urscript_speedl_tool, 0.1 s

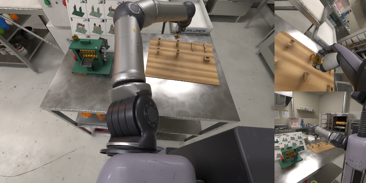R 229 456 633, 0 100 0, 41 0 91, 22, tips 13 22 104, 20 56 105, 5 57 105, -9 36 47. Base. Head -86 60. Camera 571, 0 87 50, 100 0 0

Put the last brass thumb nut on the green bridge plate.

speedl(in_tool([0.004, -0.001, 0.000, 0.00, 0.00, 0.00]), a=5)
rq_move(233)
set_thumb([0.000, 0.000, 0.000])
set_index([0.000, 0.000, 0.000])
set_middle([0.000, 0.000, 0.000])
set_ring([0.000, 0.000, 0.000])
set_base([0.251, 0.000, 0.01])
set_head([0.00, 0.00])
